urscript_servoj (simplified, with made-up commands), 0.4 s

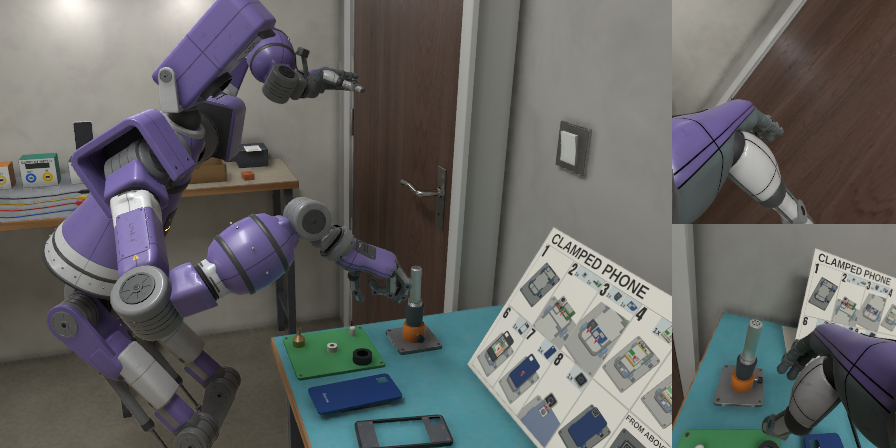R joints 61 56 -20 115 57 -70 37, 546 -244 135, 9 28 -96, 99 3 10, 53, tips 15 10 125, 23 78 125, 7 78 125, -10 40 65. L joints 18 141 38 143 -114 110 22, 443 297 447, 94 27 -22, 25 -96 -10, 96, tips 15 12 123, 21 -106 124, 4 -106 125, -13 -107 122. Torso joints 379. Base. Camera 612 -1295 664, -13 93 -35, 99 14 0
right: servoj([1.0588, 0.9793, -0.3498, 2.0004, 0.9939, -1.2258, 0.6471])
right: rq_move(114)
right: set_thumb([0.015, 0.010, 0.125])
right: set_index([0.023, 0.078, 0.125])
right: set_middle([0.007, 0.078, 0.125])
right: set_ring([-0.010, 0.040, 0.065])
left: servoj([0.3146, 2.4685, 0.6676, 2.4993, -1.9929, 1.9229, 0.3801])
left: rq_move(0)
left: set_thumb([0.015, 0.012, 0.123])
left: set_index([0.021, -0.106, 0.124])
left: set_middle([0.004, -0.106, 0.125])
left: set_ring([-0.013, -0.107, 0.122])
set_torso([0.379])
set_base([0.000, 0.000, 0.0000])

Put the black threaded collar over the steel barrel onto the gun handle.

right: servoj([1.0457, 1.0254, -0.4012, 1.9489, 1.1145, -1.1736, 0.3003])
right: rq_move(125)
right: set_thumb([0.015, 0.015, 0.124])
right: set_index([0.023, 0.079, 0.125])
right: set_middle([0.007, 0.079, 0.125])
right: set_ring([-0.010, 0.040, 0.067])
set_base([0.000, 0.000, 0.0001])
